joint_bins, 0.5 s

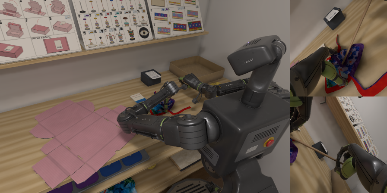R joints 75 47 -97 120 -23 -62 76, 564 -118 860, 83 -7 -55, 52 47 72, 0, tips 19 37 106, 22 52 108, 7 45 63, -10 42 56, -22 42 51. L joints 63 28 -70 110 33 -93 73, 496 66 763, 0 -1 -100, -100 -4 0, 96, tips 15 9 123, 20 -107 124, 4 -133 118, -15 -128 112, -34 -116 94. Torso joints 264. Base. Camera -291 546 1466, 75 -34 -57, -40 -91 2

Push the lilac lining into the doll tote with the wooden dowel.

122 123 128 128 125 115 127 0 128 128 128 128 128 128 128 128 128 128 128 128 128 128 128 128 128 128 128 128 128 128 254 128 128 128 128 128 128 128 128 128 128 128 128 128 128 128 128 128 128 128
